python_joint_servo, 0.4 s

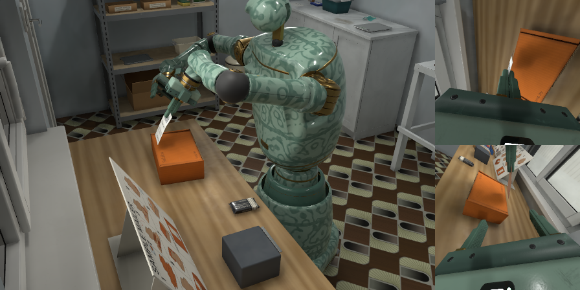R joints 12 83 -11 120 -40 38 -139, 484 -247 151, 42 86 -28, 69 -10 72, 90. L joints 122 7 -95 108 -142 102 -27, 518 -53 193, 57 -7 -82, -81 13 -58, 0. Torso joints 192. Base. Camera 858 1191 827, -33 -79 -51, -92 39 -1
right.servo_j([0.202, 1.443, -0.191, 2.095, -0.701, 0.660, -2.428])
right.gripper.move(0.090)
left.servo_j([2.128, 0.119, -1.661, 1.881, -2.486, 1.781, -0.470])
left.gripper.move(0.000)
torso.move(0.192)
base.move(0.000, 0.000, 0.000)

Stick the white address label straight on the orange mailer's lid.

left.servo_j([2.094, 0.109, -1.687, 1.888, -2.523, 1.761, -0.430])
